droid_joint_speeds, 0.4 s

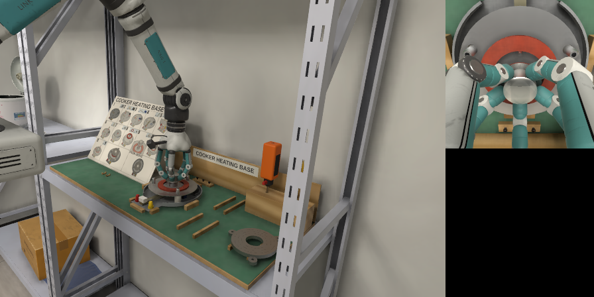R joints 4 40 105 0 37 -39, 574 -33 88, -4 0 -100, 81 58 -3, 32, tips 0 -24 146, 23 -8 146, 14 19 146, -13 19 146, -22 -7 146. Torso joints 839. Base. Camera -56 -703 451, 77 58 -28, 62 -78 6

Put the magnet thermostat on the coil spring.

[0.00, 0.01, -0.01, 0.00, 0.00, 0.00, 0.89, 0.000, 0.000, 0.000, 0.000, 0.000, 0.000, 0.000, 0.000, 0.000, 0.001, -0.002, -0.003, 0.000, 0.000, 0.000, 0.000, 0.000, 0.000, 0.000]
